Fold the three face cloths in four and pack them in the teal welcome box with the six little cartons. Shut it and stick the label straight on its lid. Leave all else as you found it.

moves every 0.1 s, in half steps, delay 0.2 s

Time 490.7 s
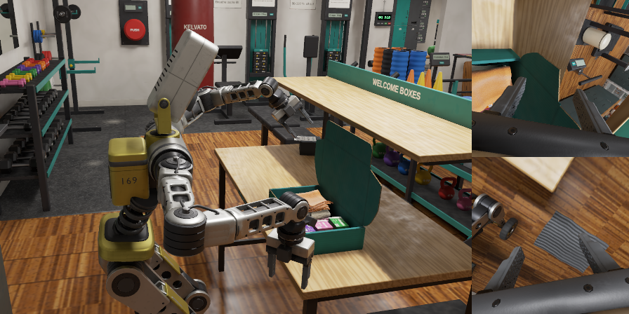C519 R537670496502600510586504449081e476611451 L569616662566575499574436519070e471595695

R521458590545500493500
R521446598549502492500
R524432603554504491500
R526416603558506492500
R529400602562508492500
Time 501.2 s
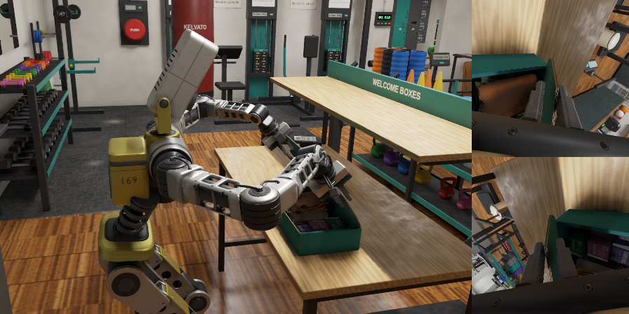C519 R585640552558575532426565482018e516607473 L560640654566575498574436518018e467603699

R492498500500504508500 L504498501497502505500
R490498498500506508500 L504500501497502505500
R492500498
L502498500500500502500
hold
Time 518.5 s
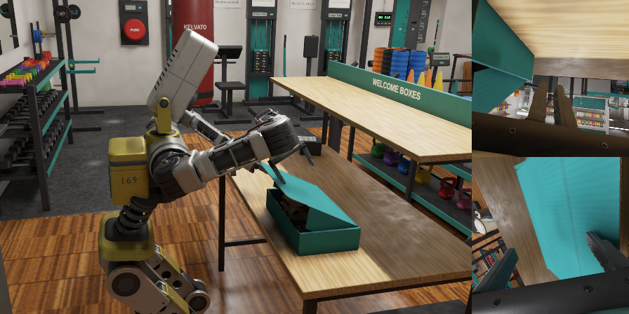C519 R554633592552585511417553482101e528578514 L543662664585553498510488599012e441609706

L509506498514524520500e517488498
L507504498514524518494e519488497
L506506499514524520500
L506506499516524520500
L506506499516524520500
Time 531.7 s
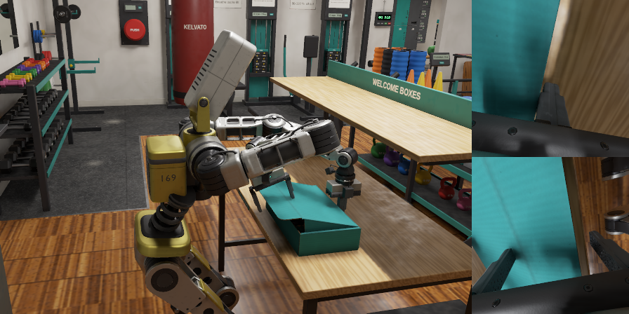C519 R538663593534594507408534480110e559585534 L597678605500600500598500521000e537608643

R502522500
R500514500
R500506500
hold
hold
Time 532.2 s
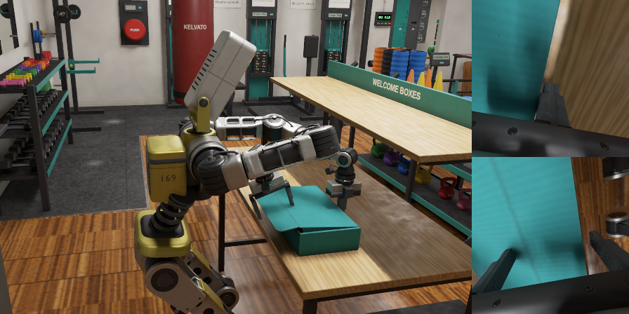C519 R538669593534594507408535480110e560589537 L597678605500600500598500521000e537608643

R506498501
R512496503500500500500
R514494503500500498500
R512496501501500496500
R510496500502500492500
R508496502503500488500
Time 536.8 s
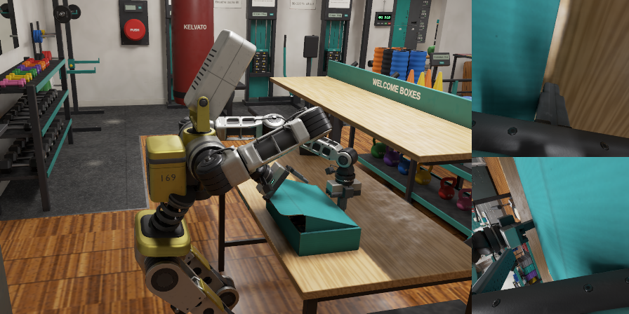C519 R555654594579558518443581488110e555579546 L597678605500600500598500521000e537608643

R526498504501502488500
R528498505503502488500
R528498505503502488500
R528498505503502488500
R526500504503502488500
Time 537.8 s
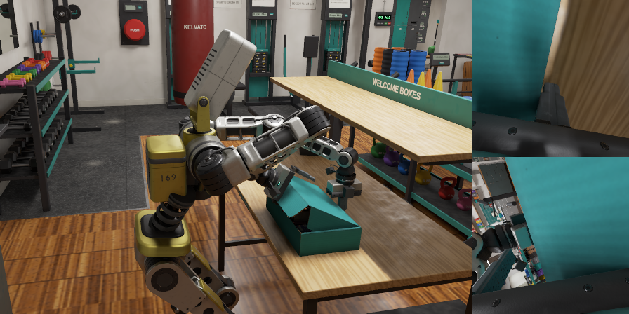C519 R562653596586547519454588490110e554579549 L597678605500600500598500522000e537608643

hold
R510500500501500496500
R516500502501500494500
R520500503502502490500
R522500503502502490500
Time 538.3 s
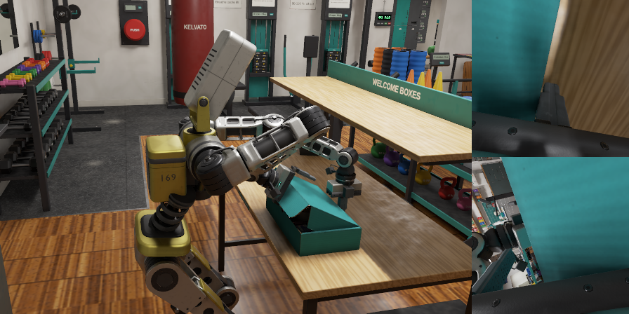C519 R563653596587545519456589490110e554579549 L597678605500600500598500522000e537608643

R521498505503500488500
R521498505503500488500
R520496503503500488500
R520492503503500486500
R520490503503502486500
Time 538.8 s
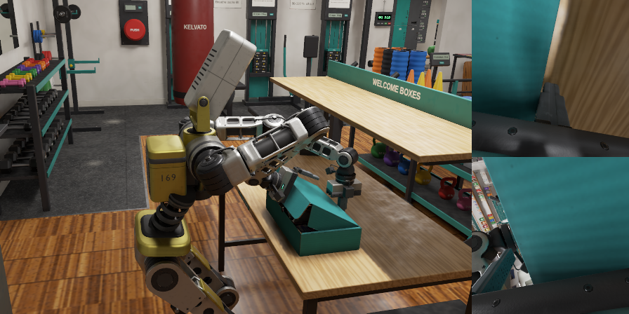C519 R567653597590538520463592491110e554580551 L597678605500600500598500522000e537608643

R519490505503502486500
R519488505504500484500
R517488504504500484500
R514492501503502486500
R510494500502502490500
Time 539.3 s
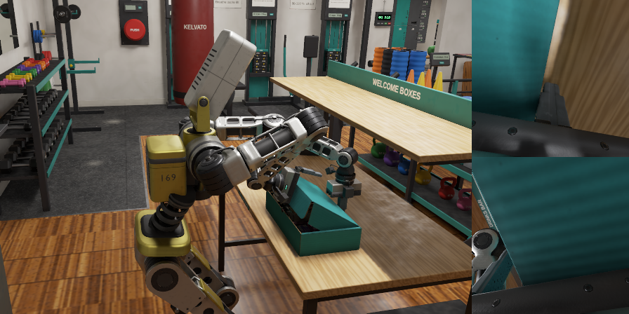C519 R571651597594527521474596494110e554581553 L597678605500600500598500522000e537608643

hold
R508498500501502496500
hold
hold
R500506500500500502500e497496503
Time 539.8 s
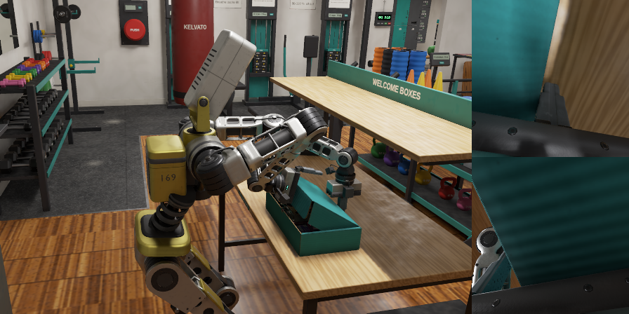C519 R572649598595522521479598495110e553582555 L597678605500600500598500522000e537608643

R494510499498500508500
R488514497497502514500
R485518494496502516500
R483518496496500517500
R481518495496500517500
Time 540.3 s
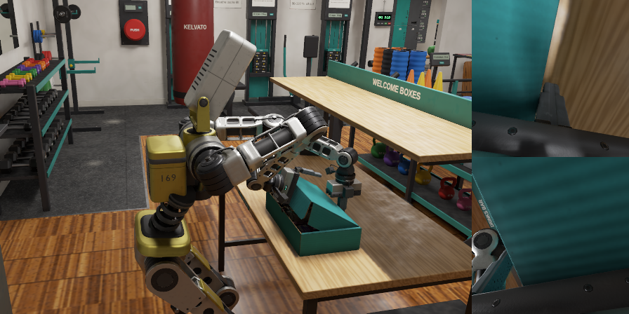C519 R570651597593529521472596494110e553581554 L597678605500600500598500522000e537608643

R479518495496502517500
R479518495496502517500
R483514496499500514500
R488510497498500508500
R494506499499500504500
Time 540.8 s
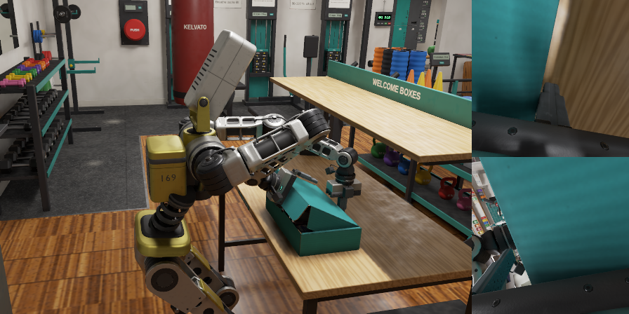C519 R564656596588544519457590490110e555582551 L597678605500600500598500521000e537608643

hold
hold
hold
R494498499499500504500
R486496497498500510500
R479496495497500514500
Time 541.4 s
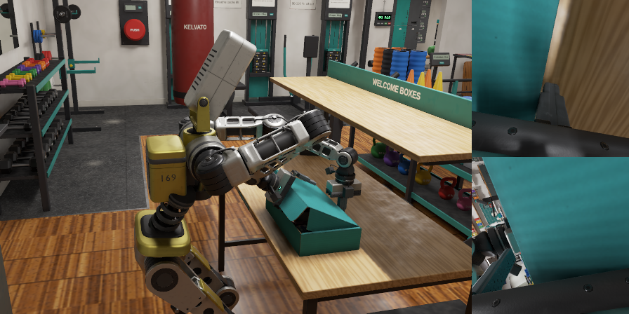C519 R563657596586547519454588490110e555582550 L597678605500600500598500521000e537608643

R473494493496500517500
R470492495495500519500
R470492495495500519500e497482481
R473494493495500519500
R475494494495500519500
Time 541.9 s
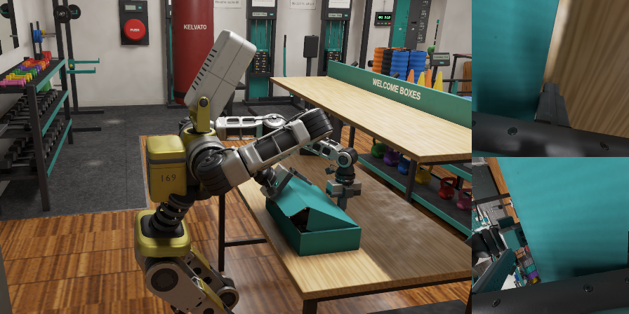C519 R557656594579559517442581487110e555579545 L597678605500600500598500521000e537608643

R477496494497502520500
R478498497497500520500
R484498496496500516500
R490500498497500512500
hold
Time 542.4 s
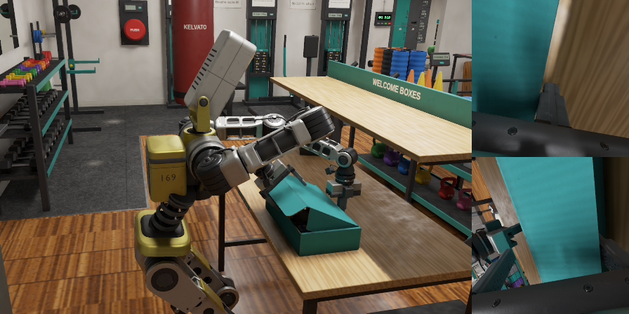C519 R550654593567573515429568485110e555577539 L597678605500600500598500521000e537608643

hold
R492498498499500506500
R483496494497498512500
R481492493496498516500
R483488496495498519500
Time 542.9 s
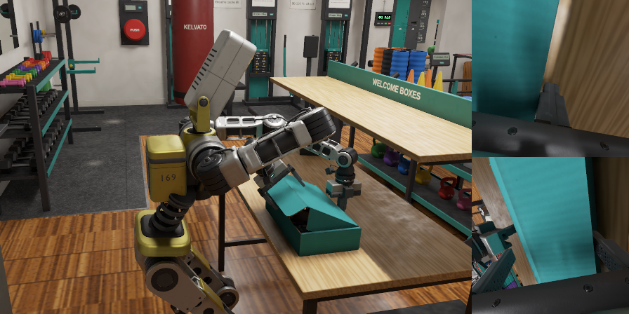C519 R549654592562578513424563483110e555577536 L597678605500600500598500521000e537608643

R488480499495498521500
R493476502495498519500
R503478505496500516500
R515484508498500510500
R521492507498500508500
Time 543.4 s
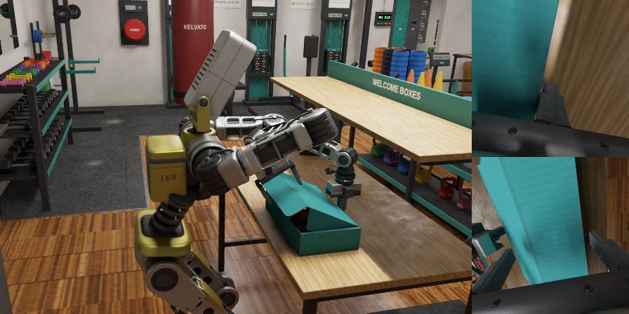C519 R545650592546588511414547479110e555576528 L597678605500600500598500521000e537608643

R523498506499500506500
R521502505499500504500
R519506505500500502500
R514508503
R506510501500500500500
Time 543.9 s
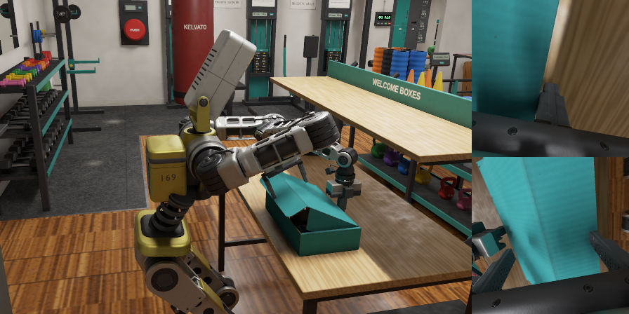C519 R549648593540591509412541479110e555577525 L597678605500600500598500521000e537608643

R502514500
R500518500
R500520500e503504503
R500520500500500500500e503506505
R500520500e503506505
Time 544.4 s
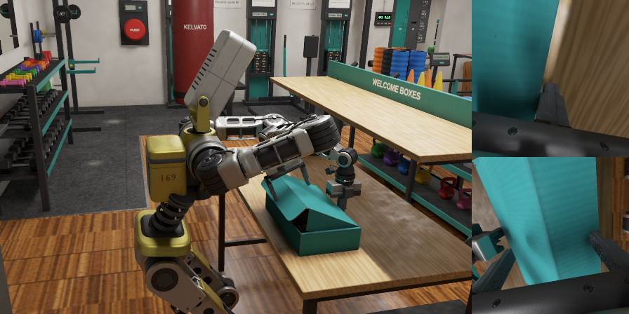C519 R551652594540591509411541479110e557580526 L597678605500600500598500521000e537608643

R500520500
R502518500
R504518501
R504518501
R504518501
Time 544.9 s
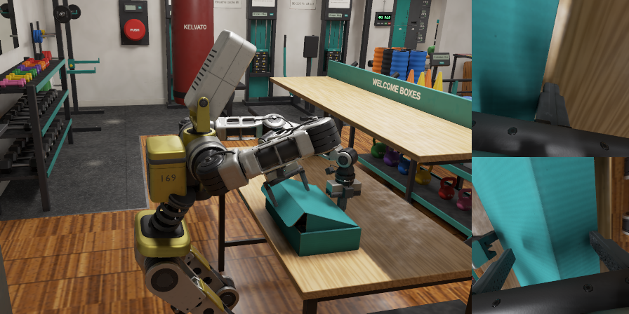C519 R551656594539592509411540479110e557581527 L597678605500600500598500521000e537608643

R506518501
R506518501
R508514502
R510506502
R512494503
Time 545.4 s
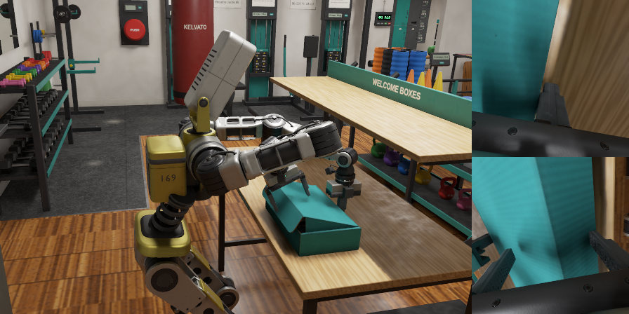C519 R552661594539592509411540479110e558584528 L597678605500600500598500521000e537608643

R512486503
R512482503
R512482503
R512482503
R512484503
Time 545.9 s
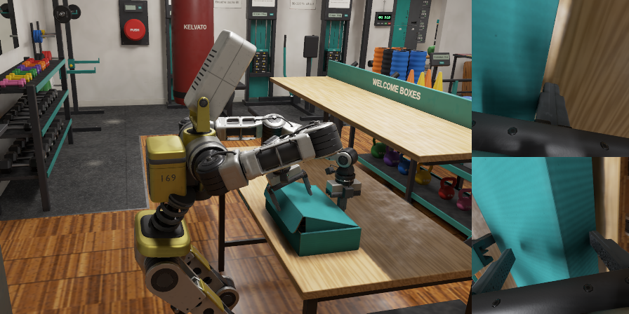C519 R554660594539592509411540479110e558584527 L597678605500600500598500521000e537608643

R514484503
R514484503
R512486503
R510490502
R510494502
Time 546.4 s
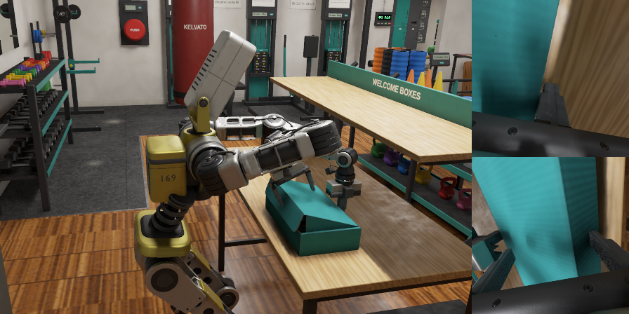C519 R556656595539592509411540478110e558583526 L597678605500600500598500521000e537608643

hold
hold
hold
R506498501
R508496502
R510492502
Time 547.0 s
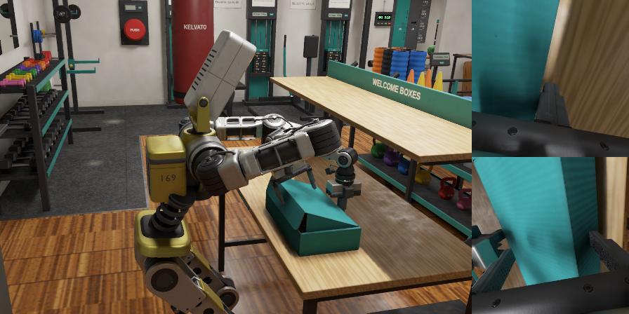C519 R557655595538592509411539478110e557582525 L597678605500600500598500521000e537608643

R512490503
R512490503
R510490502
R510492502
R508494502
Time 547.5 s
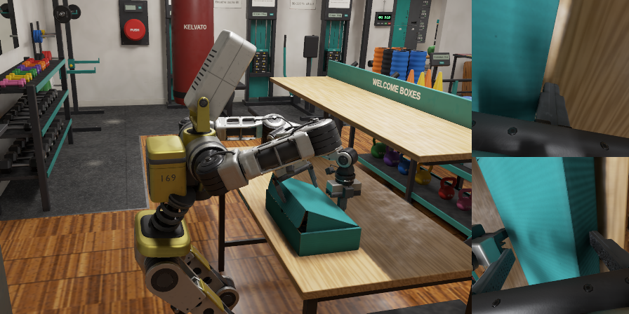C519 R558653595538592509411539478110e557582525 L597678605500600500598500521000e537608643

hold
R506496501
hold
hold
R510500502
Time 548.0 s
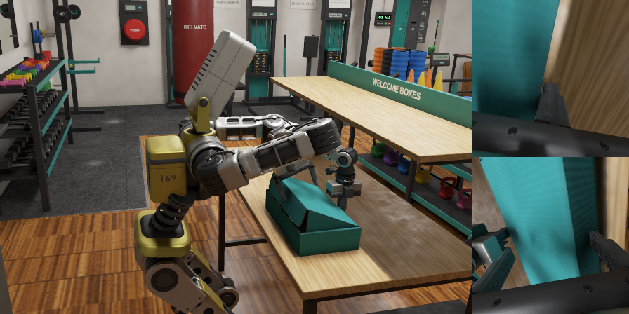C519 R558652596538592509411539478110e557581524 L597678605500600500598500521000e537608643

R512500503
R514500503
R514500503e498494500
hold
R508498502
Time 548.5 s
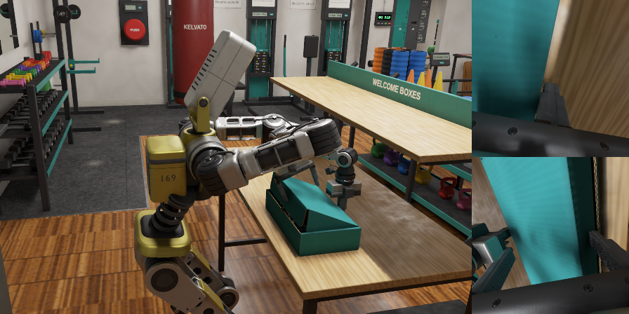C519 R559652596538592509411539478110e557582524 L597678605500600500598500521000e537608643

hold
hold
R506502501
R506506501
R504512501
R504514501
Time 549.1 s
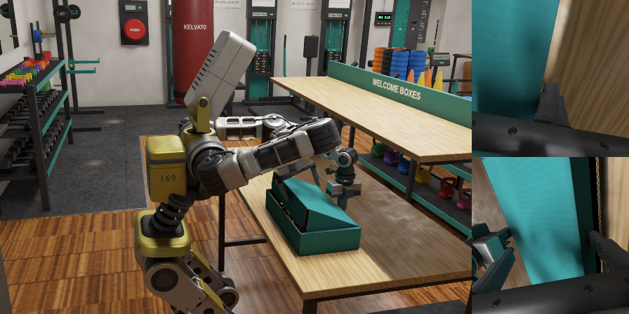C519 R560652596538592509411539478110e557581524 L597678605500600500598500521000e537608643

R502514500
R502514500
R502516500
R504514501
R504514501
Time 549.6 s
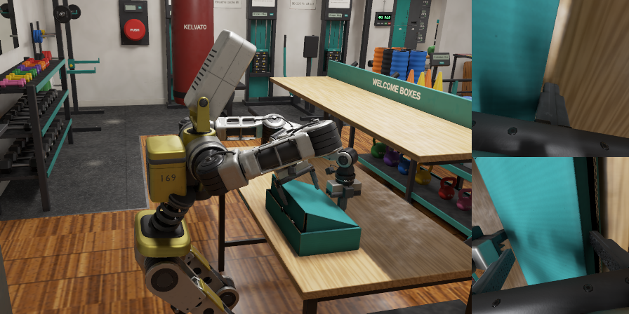C519 R559656596538592509411539478110e558582525 L597678605500600500598500521000e537608643

R504514501
R504514501
R502514500
R504512501
R504508501
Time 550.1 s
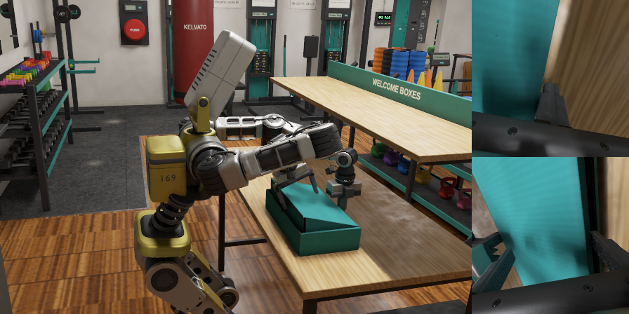C519 R559659596538592509411539478110e558584526 L597678605500600500598500521000e537608643

hold
hold
hold
R496498499
R488498497
R486492497
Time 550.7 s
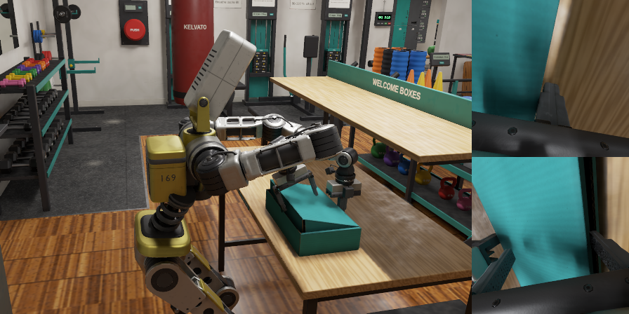C519 R559661596538592509411539479110e559585526 L597678605500600500598500521000e537608643

R486486497
R486474497
R492464498
R500458502500500502500
R508460508499500504500
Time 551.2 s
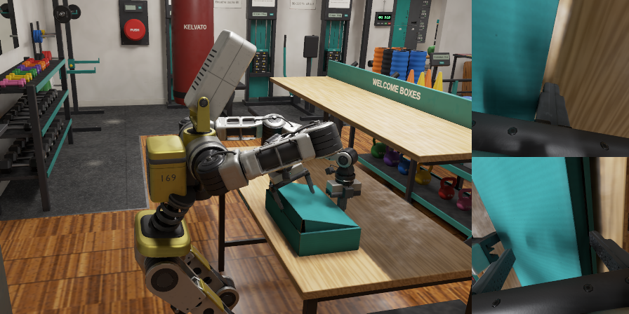C519 R555658595540591509411541479110e558583526 L597678605500600500598500521000e537608643

R518472517499500506500e496488501
R528486521499500506500e500496508
R529500524499500506500e503504513
R528510521499500506500
R517516514499500504500
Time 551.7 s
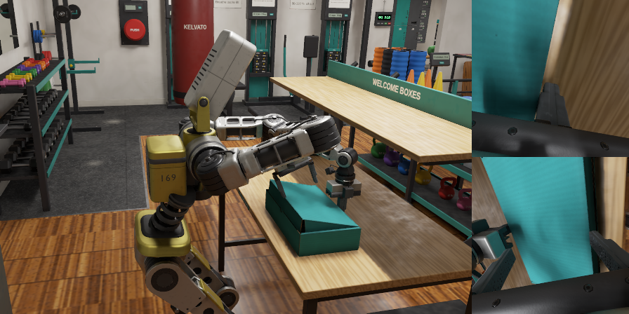C519 R559649598536593508410537478110e557580526 L597678605500600500598500521000e537608643

R507520506
R500524500
R498528500
R498528500
R498526500
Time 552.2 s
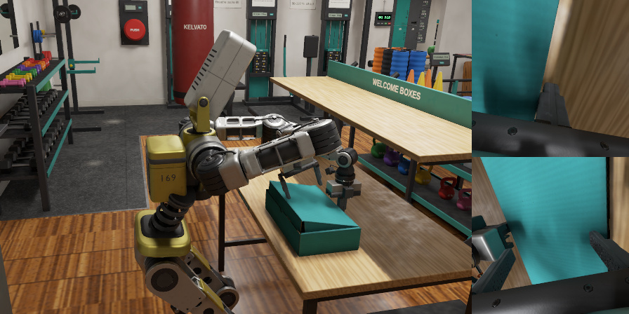C519 R562654601533594508409534478110e558584529 L597678605500600500598500521000e537608643

R500522500
R500520500
R500518500
R502516500
R502512500
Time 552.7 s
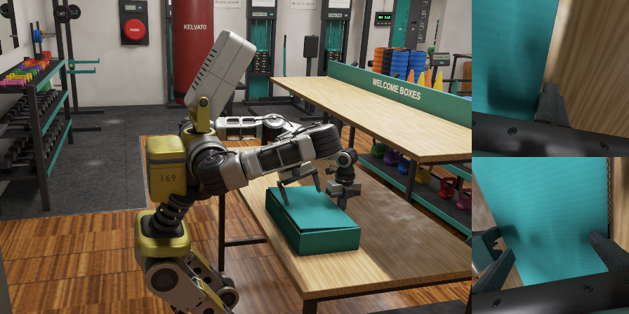C519 R562660601533594508409534478110e559586530 L597678605500600500598500521000e537608643

R502508500
hold
hold
hold
R502506500
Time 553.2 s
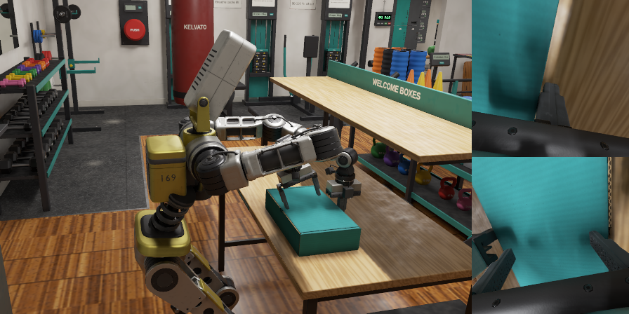C519 R562662601533594508409534478110e560588530 L597678605500600500598500521000e537608643

R502508500
hold
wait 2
R500498500
R500492500
R500484500
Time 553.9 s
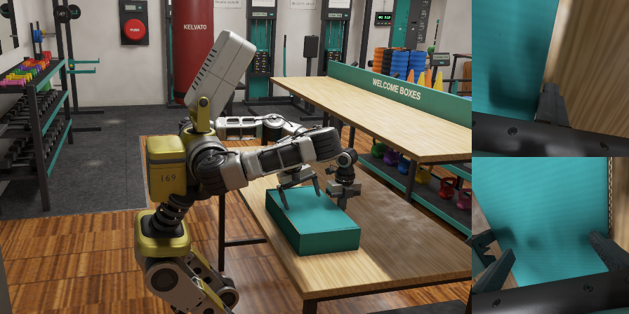C519 R562663601533594508409534478110e560588530 L597678605500600500598500521000e537608643

R499478498
R500476492
R500472484
R499468471
R500468459e487478452
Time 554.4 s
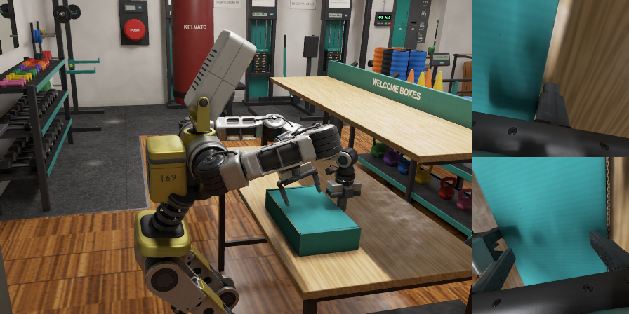C519 R562658600534594508409534478110e559586529 L597678605500600500598500521000e537608643

R500474459
R501480469
R500490484
hold
hold
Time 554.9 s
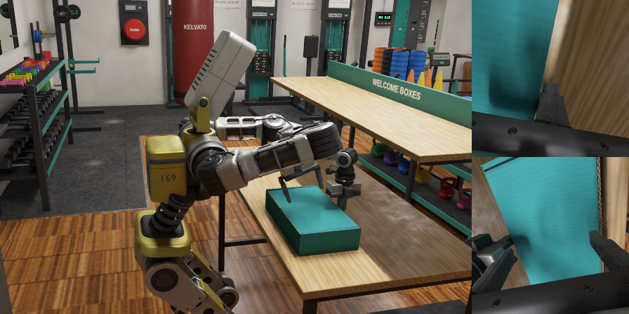C519 R562651591534594508409534478110e556582518 L597678605500600500598500521000e537608643

R502500500
R500500498
R501496486 L506492499499500496500
R503492472 L513484499497500489500e497476514
R503490455 L516476496494498482500e496468524
R504490443 L514472495495498480500
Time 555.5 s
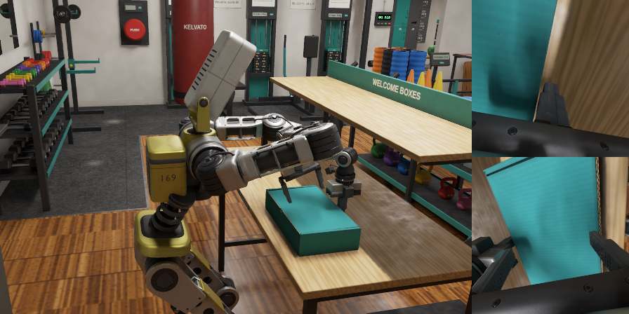C519 R562650588534594508409535478110e556582514 L598676605504600499598497521000e537606644

R505490437 L512472493493498480500
R506490435 L513472491493500480500
R504492433 L509476490493500478500
R505496431500500502497 L505480487493498480512
R506498427499502504500e458518428 L500484484493498486500
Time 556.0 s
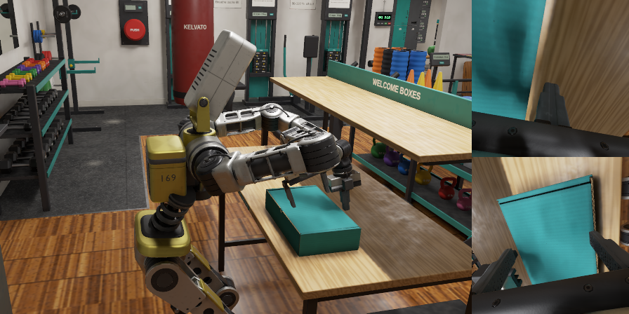C519 R563648573534594508409535478110e551584500 L601670603520598494596481523000e535600650

R506500425498504508495e454520429 L496486476493500494527
R507502421498506510500 L486488464492502498500
R508504418499506512495 L477490451492502500515
R506504415499506512500 L468490437493502502500
R505504413497506512495 L462492429493502502515e503488472
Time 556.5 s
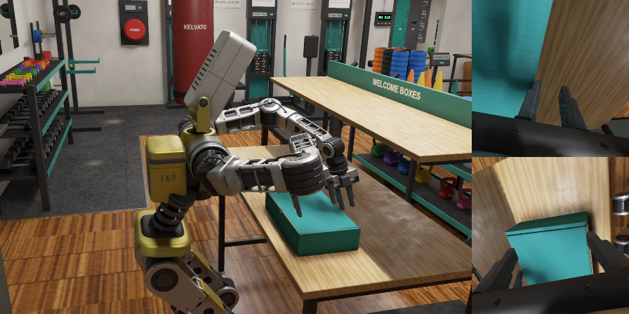C519 R565648553528596507406529481096e539590480 L600666597530595487593474525039e534596653

R505504415497506512500 L463494425491502502500e502486467
R504504417497506512496 L466496428491500502515e502492467
R502506418498506510500 L466498422490502508500
R500506418498508508496 L467498416491502512515
R498508417498510508500 L468502412490504514500
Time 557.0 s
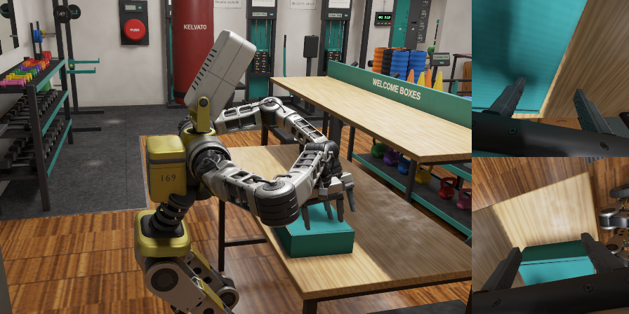C519 R566649530517598504403518485087e524601465 L590664577527594480594478525072e535593646

R497510419498510510497 L469504410490504516513
R496510431498508510500 L474506422490504516500
R497510446498508508500 L480508439490502516500
R499508461 L489518462e500520467
R499506469 L496532476e497516479
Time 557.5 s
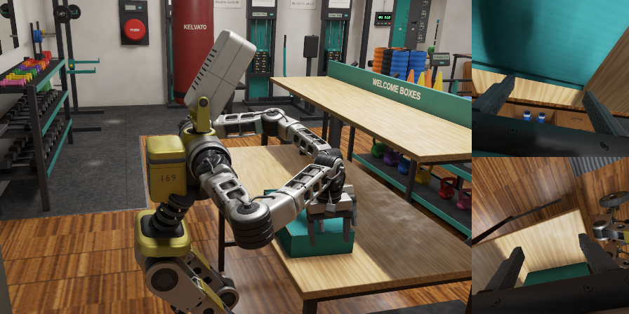C519 R565651510510600502401510493080e510611459 L582665555513595471597494524100e536600632

R499504477 L498548485e500526482
R500504484 L497558489e499532487
R502502490 L499550494e501530488
L500538498e499522494
L500528500500500502500
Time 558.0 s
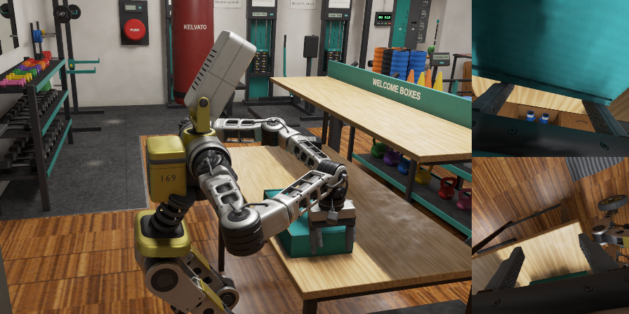C519 R565653503509600502401509494080e505614458 L581675550511594469597496524100e536607626

hold
hold
hold
L501500506
L499502512
L497504520
